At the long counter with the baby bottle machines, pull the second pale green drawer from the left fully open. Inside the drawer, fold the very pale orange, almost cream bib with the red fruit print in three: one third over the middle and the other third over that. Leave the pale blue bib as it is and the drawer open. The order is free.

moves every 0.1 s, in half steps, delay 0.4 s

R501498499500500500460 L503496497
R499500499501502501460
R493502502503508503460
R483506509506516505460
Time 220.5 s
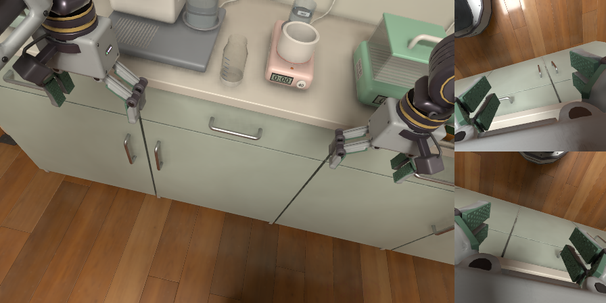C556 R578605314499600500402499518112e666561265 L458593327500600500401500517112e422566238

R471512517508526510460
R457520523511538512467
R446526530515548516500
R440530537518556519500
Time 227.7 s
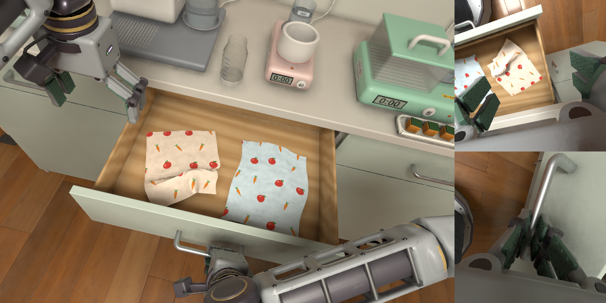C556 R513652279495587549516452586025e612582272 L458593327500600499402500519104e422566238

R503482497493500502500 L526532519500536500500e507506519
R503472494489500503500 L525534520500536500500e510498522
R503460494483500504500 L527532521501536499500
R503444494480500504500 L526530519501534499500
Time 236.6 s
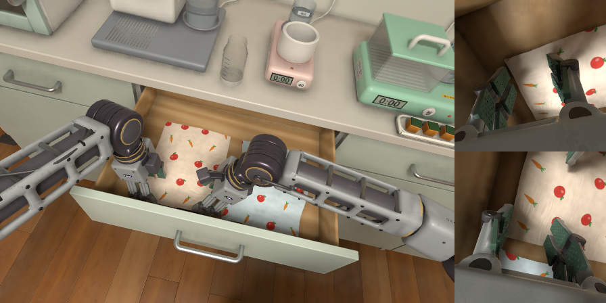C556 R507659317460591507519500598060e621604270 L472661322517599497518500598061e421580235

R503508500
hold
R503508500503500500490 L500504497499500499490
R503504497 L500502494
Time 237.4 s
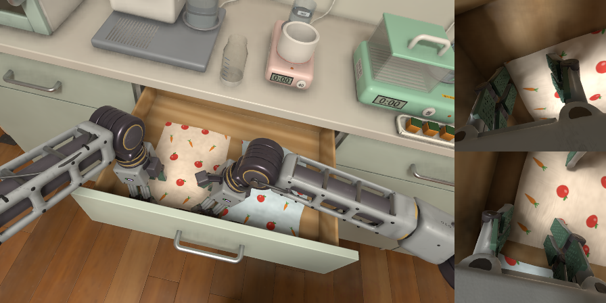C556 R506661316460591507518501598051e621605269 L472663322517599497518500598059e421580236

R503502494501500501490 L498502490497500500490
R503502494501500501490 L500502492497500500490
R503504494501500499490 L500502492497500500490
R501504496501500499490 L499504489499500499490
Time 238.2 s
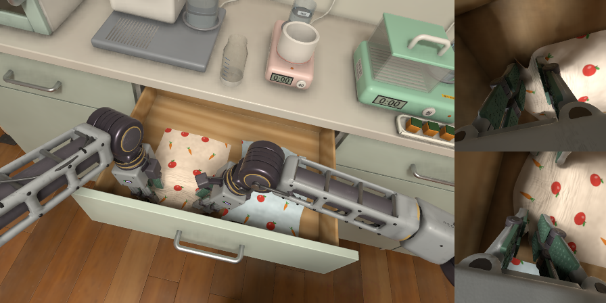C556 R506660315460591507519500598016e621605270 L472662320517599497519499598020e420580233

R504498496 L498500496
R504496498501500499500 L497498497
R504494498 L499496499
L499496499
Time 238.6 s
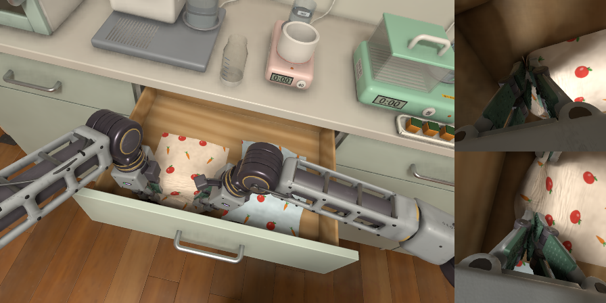C556 R506661314460591507519501598002e622605270 L472663319517598497519500598004e420581232

hold
hold
R502494491492500500500 L498496493492500503500
R501490484482500502500 L496492486482500505500
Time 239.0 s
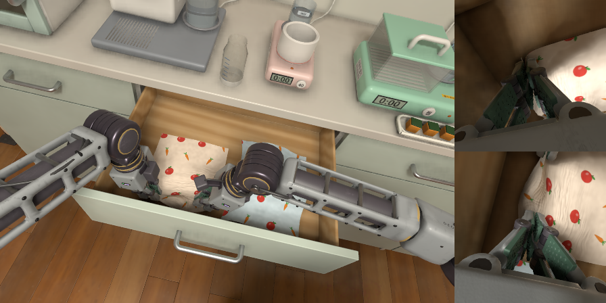C556 R506660314460591508519500598002e622605270 L471662319518598497519499598003e420581232

R498490479475500504500 L496492480475500507500
R497492476473500506500 L496494478472500507500
R497494476476500505500 L498494479475500507500
R499492483480500504500e488506495 L498492485480500504500e511486532
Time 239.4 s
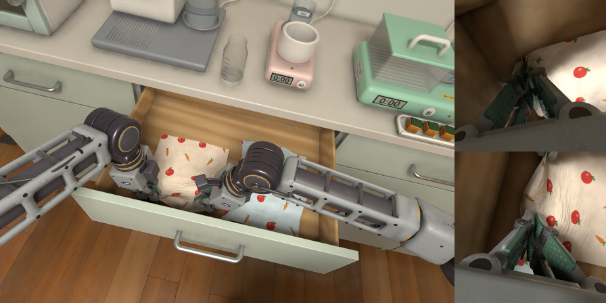C556 R506660313459591502519506598002e621605269 L471662318516598491519506598003e420580234

R501486493487500502500e487504496 L500484494487500502500
R503478503493500502500 L502474504493500502500
R505472515493500505500 L505472513492500503500
R507470522490502508500 L508472524490500502500
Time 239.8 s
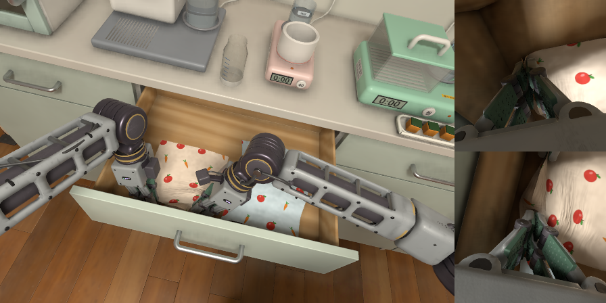C556 R505659309456589486519524595001e620608268 L470661314513595473518524595003e422578241

R509476529489502509500 L509476532487500502500
R509482535488502511500 L507482536486500504500
R510490539488504511500 L508490539486500504500
R512496540489504512500 L509498541486500504500
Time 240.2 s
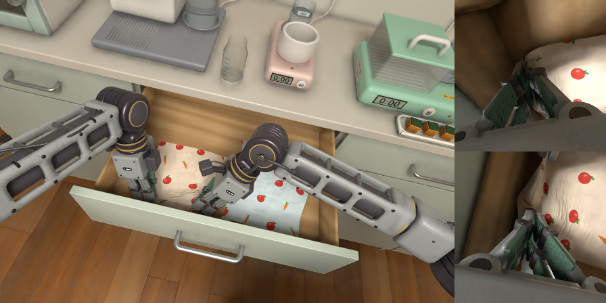C556 R506654312453586481518531593001e619607268 L471656317512594467518531593003e425576247

R512502538491504510500 L510504539489500503500e547492564
R510506533492504509500 L510506536492500503500e545496557
R508508526493502507500 L507506528494500503500e538500545
R505502513 L504504514
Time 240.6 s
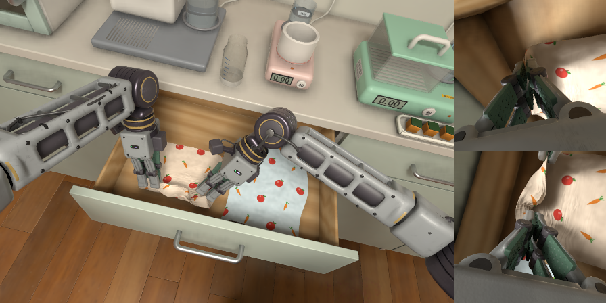C556 R508652320446580474517541590000e615607268 L472654326510590457517541589003e433573260

R503498503 L501500501500500500500
L500496497
hold
L501496499
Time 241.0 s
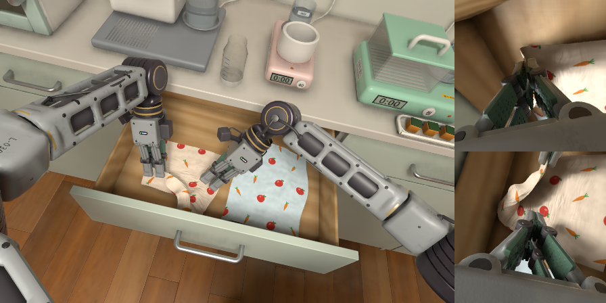C556 R509654327441575470516547587000e610606267 L474656332508587452517546587003e440572268

R501498499503500500500
R499498499507500498500
R497498500517500496500
R494500503526500492500
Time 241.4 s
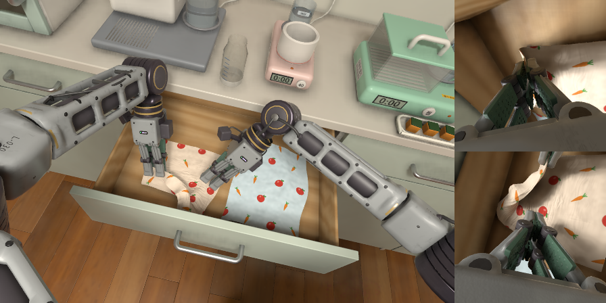C556 R509654327441576471516546587000e610606267 L474656332509588452517546587003e440573268

R492502506532500491500
R490502508534498493500
R493502507532498491500
R495504506528500493500
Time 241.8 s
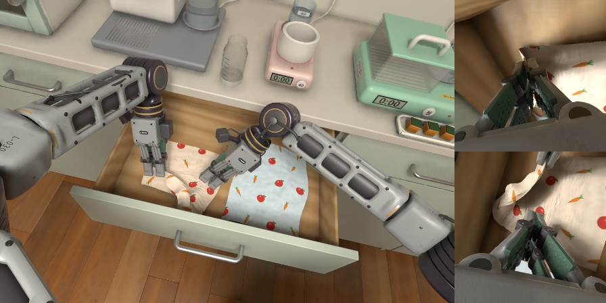C556 R508655327444580480518535592000e613606268 L474656332509588452516546587003e440573268

R494510503522500493500
R496518502515500495500
R496520502513500498500
R499520501510500498500
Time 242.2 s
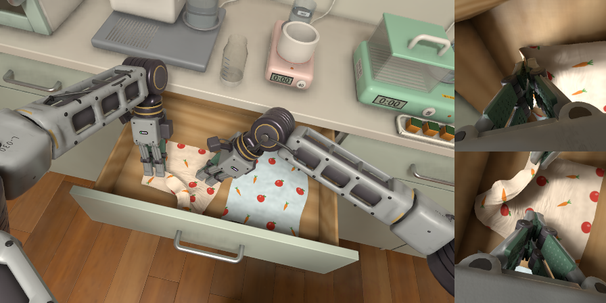C556 R506656330449586499518512598000e616604269 L474656332509588452517546587003e440573268

R500512503507500498500 L501494496503500500500
R502504504 L498492493507500498500
R502504510 L497492489513500498500
R504506514 L498492487515500498500
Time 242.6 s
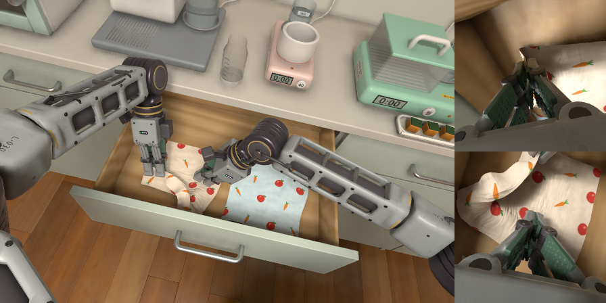C556 R505661330452587508518502598000e616605269 L474656332509588452517546587003e440573268

R504504514 L499494483517500496500
R505504515 L498498482520500496500
R506504517 L498502479522500496500
R506504517 L498506479524500495500
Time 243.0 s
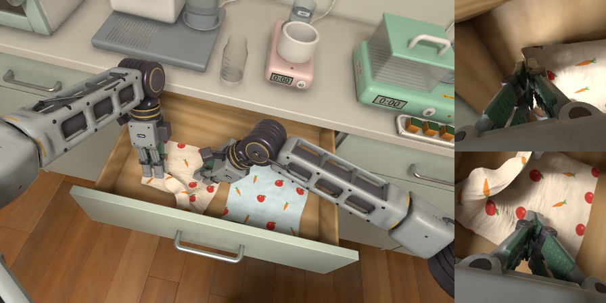C556 R505661332452587509518500598000e615605269 L473655330510591460517538591003e435573263

R505504515 L498512479525500493500
R505504515 L498518479527500494500
R505504515 L499522480525500496500
R505504513 L499528483522500496500
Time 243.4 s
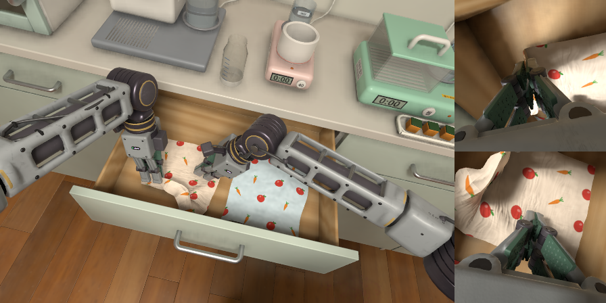C556 R505661336452587509518500598000e612604268 L472656327513596475518522596003e427575251

R503498508 L499526489517500496500
R503488503500500500540
R504470496501500499540
R505452486500500497540
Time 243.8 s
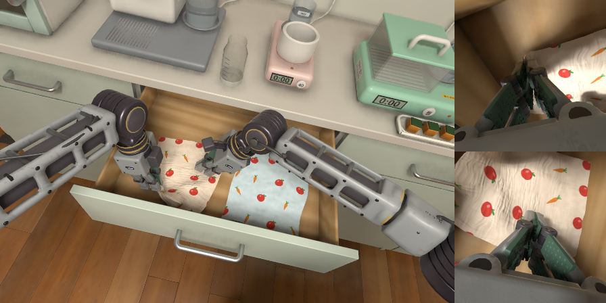C556 R505661339452587509518500598000e610603268 L472661323516599493519504598003e421579238

R507446471500500494540
R506446457498500493528
R506460446498500490500
R503476438498500487500
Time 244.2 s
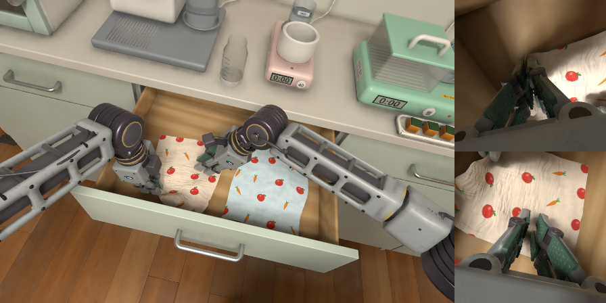C556 R506656338453588509518500598032e611601269 L472662323517599497519500598003e421580236

R503490443497500489500
R501494460497500492500
R503496479
R501496490
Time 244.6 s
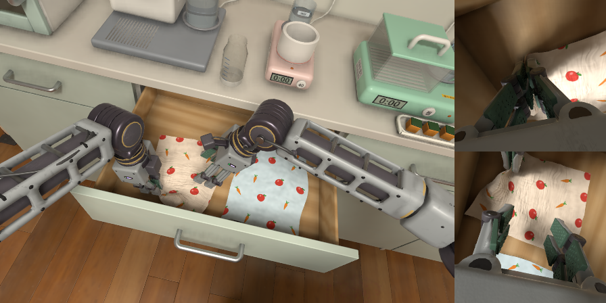C556 R507648328460591508519499598060e617597271 L472662323517599497519500598003e421580236

hold
hold
R500498497500500500470
R498502493497506500500
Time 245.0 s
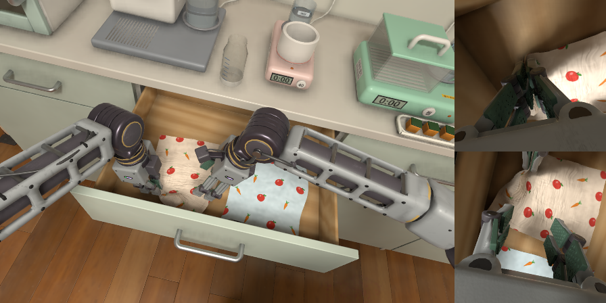C556 R507647322463593507519500598060e618596271 L472662323517599497519500598003e421580236

R494508489493512499500
R486518479487520499500
R482526473483526498500
R483528474483528498500
R486526479484524499500
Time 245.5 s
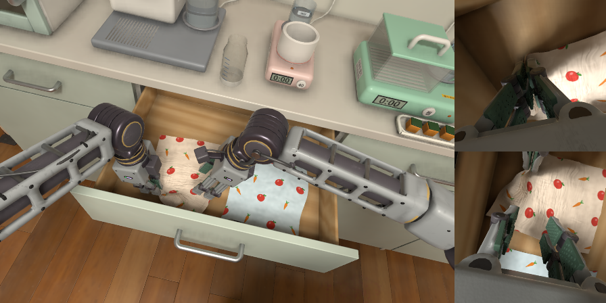C556 R506648321464593506523503597029e617596271 L472662323517599497519500598003e421580236

R491526483490514499500
R494526489
R498524493
R500520494500500500506
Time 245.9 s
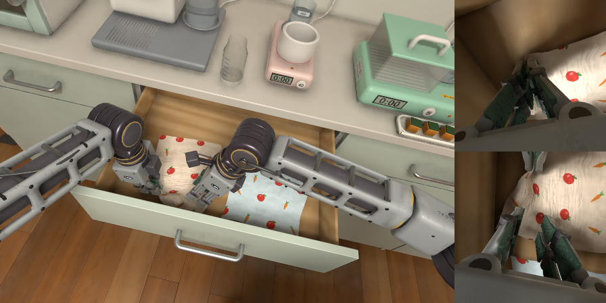C556 R502655316465594501541514590030e612599270 L472662323517599497519500598003e421580236

R503510500 L503498503
R503502503503500500516 L503498511
R506502508504500498500 L505498518
R508502512504500498512 L507498522
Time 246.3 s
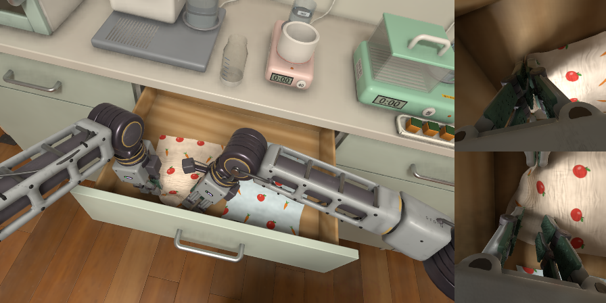C556 R501660315466594500543516589031e610602269 L472662323517599497519500598003e421580236

R508500512506500500500 L505498524
R506500511506500500504 L505498521
R506498508504500498500 L505498515
R504498504 L505498510
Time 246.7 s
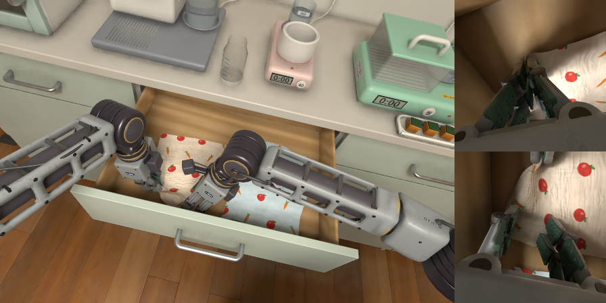C556 R501661316467594502543514589054e610601269 L472662326517599497519500598003e422579240

L502498504
hold
R501498499
hold
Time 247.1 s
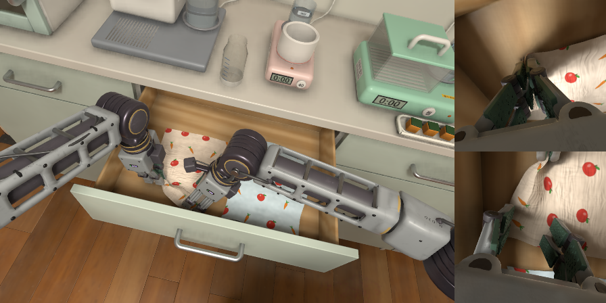C556 R502661319468595504543511589058e610601269 L473662330517599497519500598003e424578243

R501498499500500500497
R500494497504498498500
R495490493507496495500 L501498499
R488492486511492491500
R485498484512492489500
R489506488508494491500
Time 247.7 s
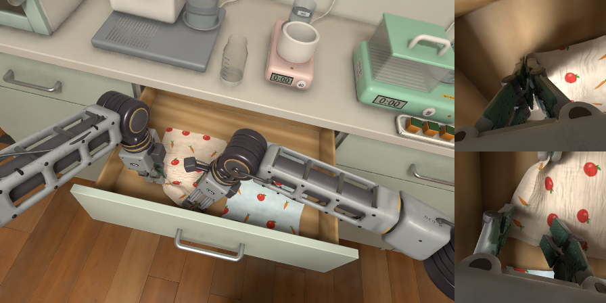C556 R502661319468595505543510590055e610600269 L473662330517599497519500598003e424578243

R497514494503498497500
R501510499
hold
hold
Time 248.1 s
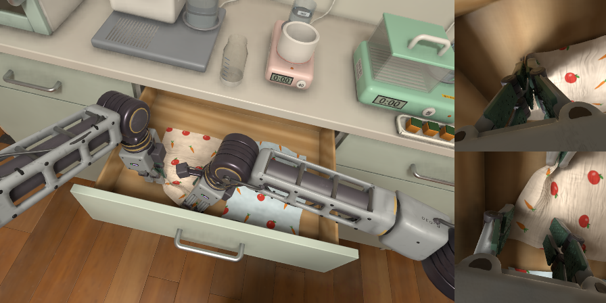C556 R500661317474596510539501592057e606598268 L473662330517599497519500598003e424578243

R506506497499496501490 L500498492
R507504495497492503490 L498498485
R508502494497492503490 L498498479
R508504491497492500490e504514496 L498498479
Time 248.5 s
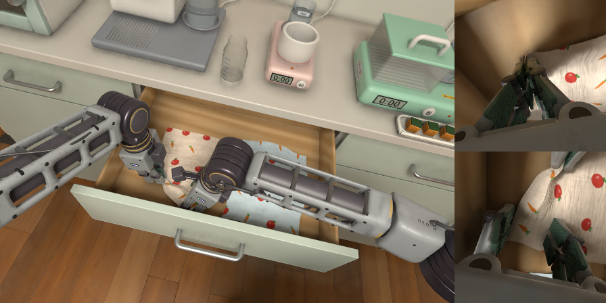C556 R499662316475596511539500592058e606598268 L473662330517599497519500598003e424578244

R510504492497490500490 L498498479
R508504491499490501490 L498498479
R507504493499492501490 L499498480
R507506493499492501490 L499498480
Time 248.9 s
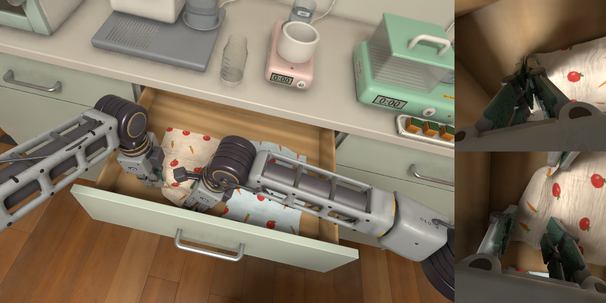C556 R500661316474596508533501594040e607599268 L472662327517599497518500598003e422579240

R505506494497490500490 L498498479
R505506494499490499490 L496498480
R505506494500490500491 L496498480
R505506494500492500494 L498498482
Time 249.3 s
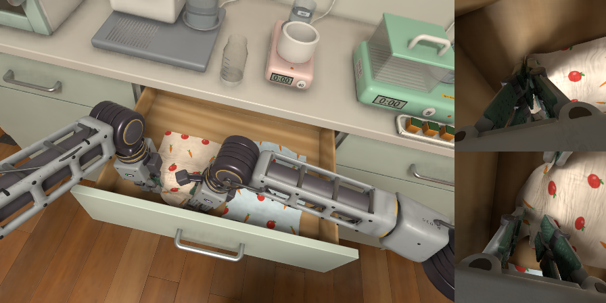C556 R502661315473596506525501597018e609600269 L472662322517599497519500598003e421580236

R507504495499496501495 L498498487
R506500497 L501498493
R504498496500500500500 L500498494
R503496494
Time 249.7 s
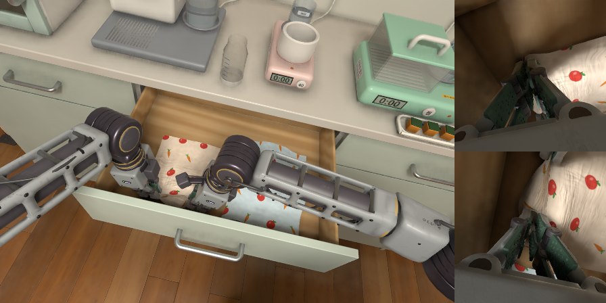C556 R502661314473596504519501598003e609600269 L471662319517599497518500598003e420581232

hold
hold
hold
R502494491489500503500 L500498492487500502500
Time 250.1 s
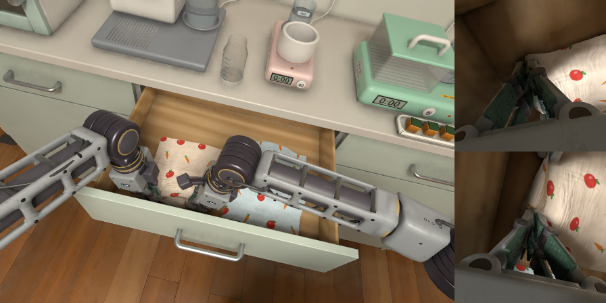C556 R502661313472596504519502598003e610600269 L471662318517598497519500598003e419581231

R501490484478500507500 L498496485473500506500
R501492482469500510500 L499494483466500507500
R499490480468500511500e487512494 L501492484466500507500e523480561
R501484490476500511500e490512493 L502484491475500507500
R504476501489502509500 L503474503485500505500
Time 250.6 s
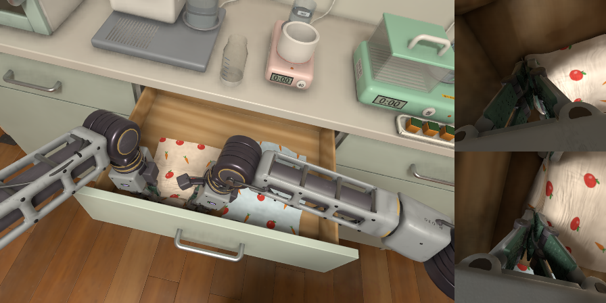C556 R502660312470595496519510598002e610601269 L471662317516598488518509598003e420580235

R508474512492504512500 L508472512490500502500
R510474522492504515500 L511474524490500502500
R511478529490506518500 L513480531487500502500
R511484532490506518500 L514486535486500504500
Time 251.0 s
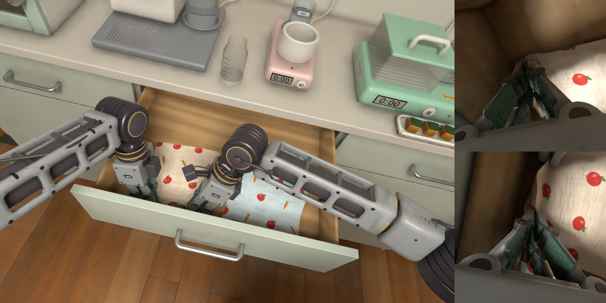C556 R502658310463591481518527595002e609604268 L471660315512595471518527595003e424576244

R513492533490506518500 L514490535486500504500
R512496535491506519500 L514496535489502503500
R512502535492506517500 L514502535490500502500
R511506532494506513500 L513506533490500502500
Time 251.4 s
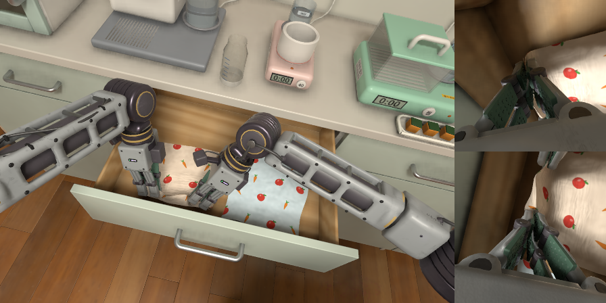C556 R504654315453585476518535592002e612605268 L473656321511592462517535592003e429573255

R508506526495504509500 L510508528493500502500
R507504519496504507500 L507506519496500502500
R505502507 L503502508
hold
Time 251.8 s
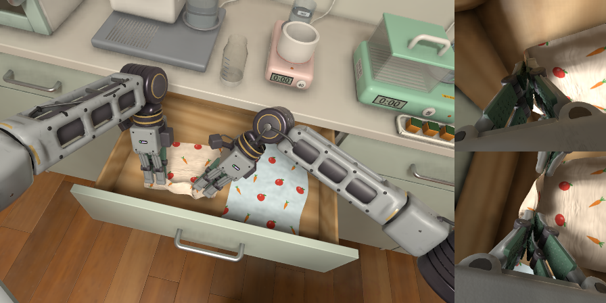C556 R506654324442577473517544588002e611607267 L476656329509588454517544588003e438573267

R503496497
hold
R501494496
R501490487504500501500
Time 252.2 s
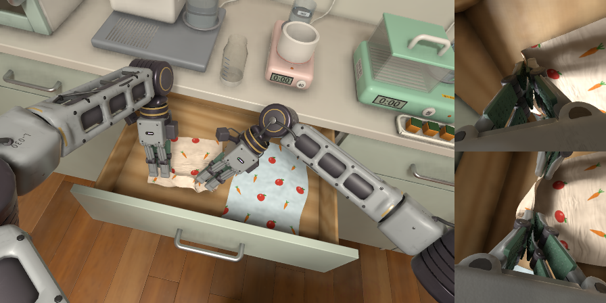C556 R507656327438573472517547587002e609607267 L477658333509587451516547587003e441573270

R499482477508500500500
R497476465513500498500
R494472459514500496500
R495476461513500498500
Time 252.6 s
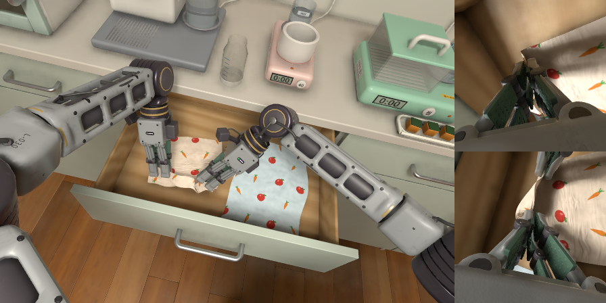C556 R507656327438573473517546587002e611607267 L477658333509587451516547587003e441573270

R497480470510500498500
R499488483506500500500
hold
hold
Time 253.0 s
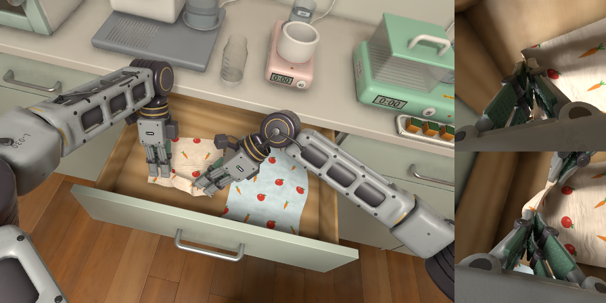C556 R505651319439577481518537591002e620609268 L477658333509587451516547587003e441573270

hold
R501494499
R503490506497498500500
R506486514494498500500
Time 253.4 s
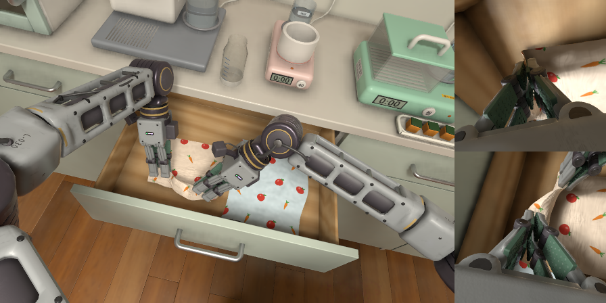C556 R505650317439578483518534592002e622609268 L477658333509587451516547587003e441573270

R511486524493500502500
R511490532490502502500 L501496499
R513498536489500503500 L503496500
R510504533489500503500 L504496501
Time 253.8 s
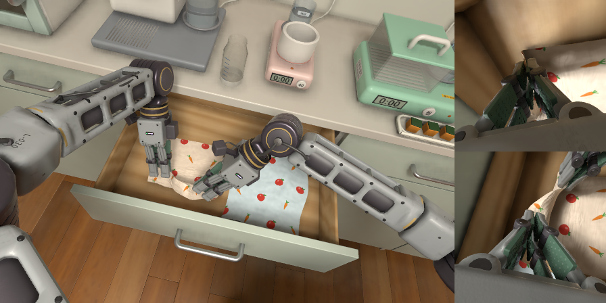C556 R505649319440577481517536592002e620608268 L477658333509587451516547587003e441573270

R511510526492502503500 L503498503
R508514518494502503500 L504500504
R508518512 L504502504
R504516504 L504502504
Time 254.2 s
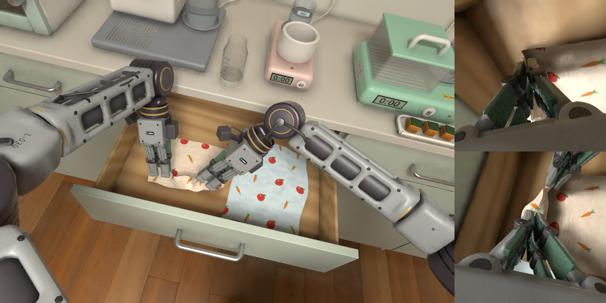C556 R508648326438575475516543589002e614605268 L477658333509587451516547587003e442573270

R503508500
L503498500
L501498499
hold
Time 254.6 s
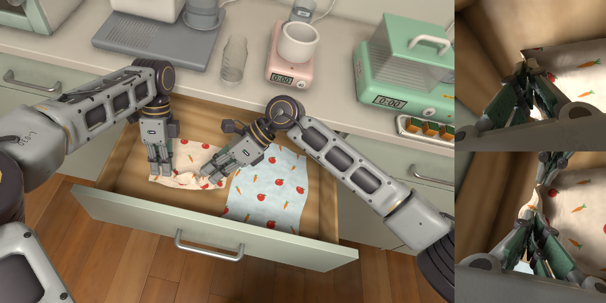C556 R509652330437572473516547587002e609605267 L477659334509587451516547587003e443574272

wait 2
R503498497499500501518 L501496499500500500516
R503498500501500501538 L503494500501500501536
R503494500506500500500 L501492501506500500500
R501490499507500498523 L501488501508500500526
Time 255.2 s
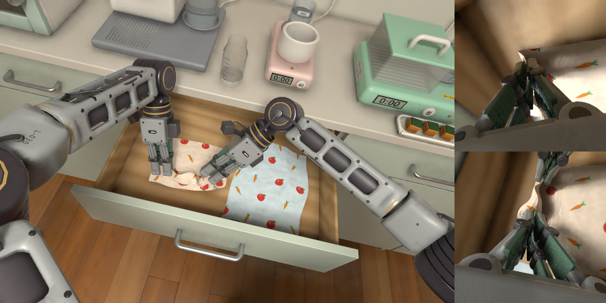C556 R509653330437573473517547587002e609605267 L478659335509587451516547587004e443574272

R503486500510500498500 L503486500511500497500
R503482500513500498500 L503482500514500496500
R504480498513500498500 L500478497513500498500
R503476494513500495500 L500468497515500498500
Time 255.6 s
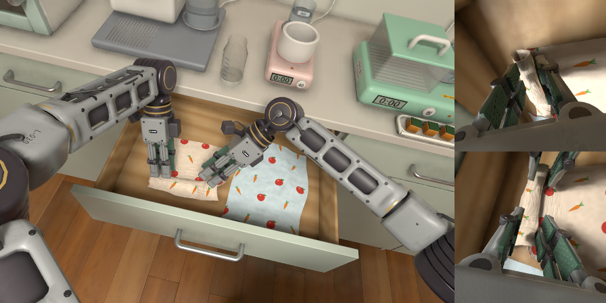C556 R509653331437573474517545588044e610605268 L478658335509588453516545588045e442573271

R501462496517498491500 L500450497524500495500
R501448496523498486516 L497434500532500494516e459488444
R506446500529498483500 L498434514536500493500
R509452505530496479500 L500444530536500493500
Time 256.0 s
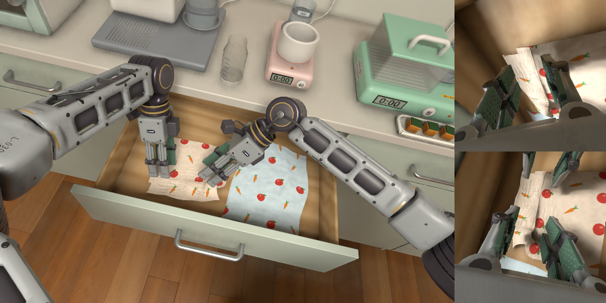C556 R509650331438576481517537591044e615604269 L478655336510592462517536592045e437572265

R513468515526496475500 L500462530529500494500
R514480518520498475500 L501476523520500496500
R512488516515500481500 L501488511
R509490508508498488500
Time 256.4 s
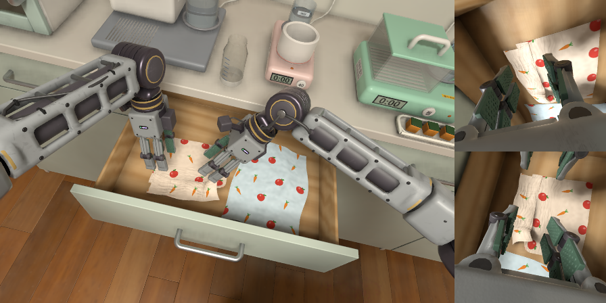C556 R510640332447585495519518597060e619596272 L477642338515598485519512598061e429571254

hold
R504496498501500499500
hold
hold
